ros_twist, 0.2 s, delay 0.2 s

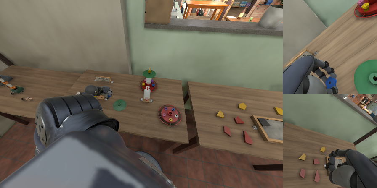R 544 -279 1240, 0 0 -100, 100 0 0, 0, tips 33 78 94, 29 110 122, 5 40 64, -10 38 58, -22 37 54. L 280 564 872, 0 1 -100, -85 -53 0, 16, tips 16 -32 123, 27 -62 125, 0 -64 125, -10 -41 57, -22 -41 51. Base. Head 41 52. Camera 107 49 1505, 46 41 -79, 66 -75 0

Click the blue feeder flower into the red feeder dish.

right_twist: {linear: {x: 0.000, y: 0.000, z: 0.000}, angular: {x: 0.00, y: 0.00, z: 0.00}}
right_gripper: {position: 0.000}
right_thumb: {thumb_x: 0.000, thumb_y: 0.000, thumb_z: 0.000}
right_index: {index_x: 0.000, index_y: 0.000, index_z: 0.000}
right_middle: {middle_x: 0.000, middle_y: 0.000, middle_z: 0.000}
right_ring: {ring_x: 0.000, ring_y: 0.000, ring_z: 0.000}
right_little: {little_x: 0.000, little_y: 0.000, little_z: 0.000}
left_twist: {linear: {x: 0.077, y: -0.213, z: 0.026}, angular: {x: 0.03, y: -0.01, z: -0.41}}
left_gripper: {position: 0.000}
left_thumb: {thumb_x: 0.000, thumb_y: 0.000, thumb_z: 0.000}
left_index: {index_x: 0.000, index_y: 0.000, index_z: 0.000}
left_middle: {middle_x: 0.000, middle_y: 0.000, middle_z: 0.000}
left_ring: {ring_x: 0.000, ring_y: 0.000, ring_z: 0.000}
left_little: {little_x: 0.000, little_y: 0.000, little_z: 0.000}
cmd_vel: {linear: {x: 0.000, y: 0.000}, angular: {z: 0.00}}
head: {pan: 0.00, tilt: 0.00}
